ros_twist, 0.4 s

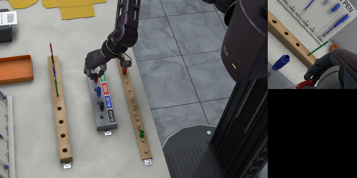R 514 -157 114, 0 -6 -100, 100 -5 0, 8, tips 12 27 104, 20 48 105, 5 48 105, -8 35 51, -18 34 46. Base. Camera 670 664 1146, -21 -57 -80, -96 27 6

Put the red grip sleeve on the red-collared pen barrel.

twist: {linear: {x: 0.000, y: 0.000, z: 0.002}, angular: {x: 0.00, y: 0.00, z: 0.00}}
gripper: {position: 0.028}
thumb: {thumb_x: 0.001, thumb_y: -0.033, thumb_z: 0.003}
index: {index_x: 0.000, index_y: 0.034, index_z: 0.001}
middle: {middle_x: 0.000, middle_y: 0.037, middle_z: 0.003}
ring: {ring_x: 0.000, ring_y: 0.000, ring_z: 0.003}
little: {little_x: 0.000, little_y: 0.000, little_z: 0.003}
cmd_vel: {linear: {x: 0.000, y: 0.000}, angular: {z: 0.000}}
